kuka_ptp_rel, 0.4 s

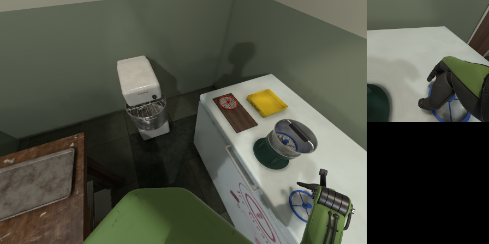R joints 5 22 97 -71 82, 529 -333 67, 34 27 -90, 37 -92 -14, 31, tips 15 15 124, 15 79 125, 6 43 74, -10 40 66. Torso joints 856. Base. Camera 108 43 735, 45 34 -83, 60 -80 0

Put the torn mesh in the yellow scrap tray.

PTP_REL {A1 -7.14, A2 5.78, A3 6.17, A4 -3.33, A5 11.99}
GRIP(31.7)
